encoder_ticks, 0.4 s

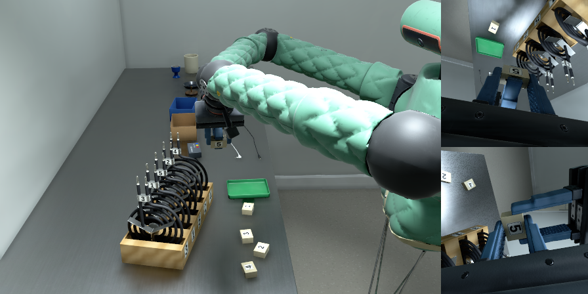R joints 103 29 -90 110 -45 38 -129, 624 196 290, -22 84 -50, -13 48 87, 29. L joints -34 121 50 123 130 -58 -26, 621 208 298, 12 -49 -86, 97 25 0, 40. Torso joints 569. Camera 420 1325 795, 16 -90 -42, -99 -16 -2
3219,2375,1019,3302,1538,2480,579,29,1657,3429,2622,3450,3526,1393,1754,40,569

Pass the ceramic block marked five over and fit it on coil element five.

3221,2374,1018,3302,1540,2483,583,52,1658,3430,2622,3450,3524,1393,1754,0,569
